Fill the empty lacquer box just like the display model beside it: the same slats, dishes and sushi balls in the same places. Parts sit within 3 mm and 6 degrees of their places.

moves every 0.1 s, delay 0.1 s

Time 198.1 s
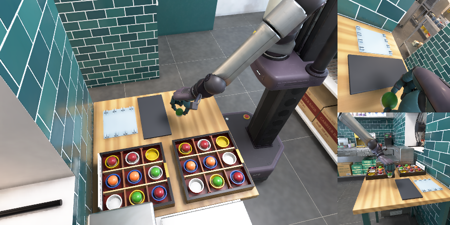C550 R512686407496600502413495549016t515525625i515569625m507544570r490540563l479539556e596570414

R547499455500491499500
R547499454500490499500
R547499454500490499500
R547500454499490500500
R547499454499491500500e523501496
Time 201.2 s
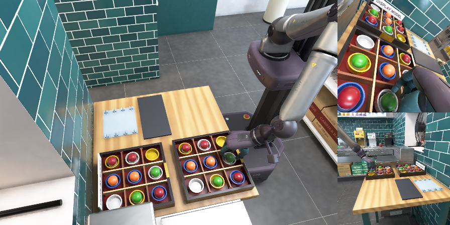C550 R558695359496600500402496519023t514520625i515573625m507543573r490540565l478539559e622578403

R496450502t501484500i500516500
R493445502i500514500
R490444502
R488450502
R488459503
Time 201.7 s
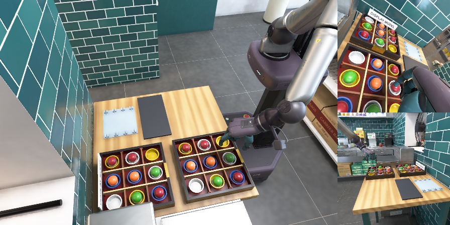C550 R556674359496600500402496519046t515505625i515589625m507543574r490540566l479539559e621567413

R491471502
R495484501
hold
hold
hold
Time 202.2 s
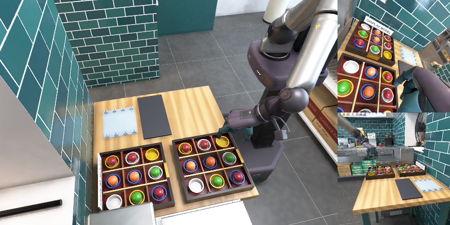C550 R553665360496600500402496519047t515504625i515589625m507543574r490540566l479539559e619562419

hold
hold
hold
hold
hold
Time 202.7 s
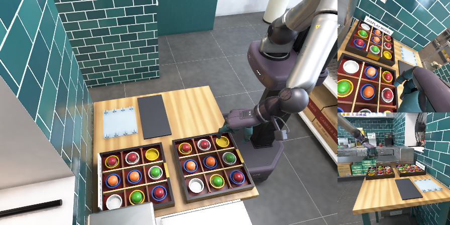C550 R553665360496600500402496519047t515504625i515589625m507543574r490540566l479539559e619562419

hold
hold
hold
hold
hold
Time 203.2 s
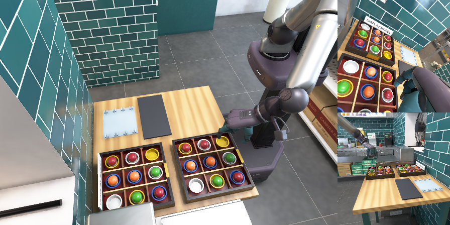C550 R553665360496600500402496519047t515504625i515589625m507543574r490540566l479539559e619562419

done
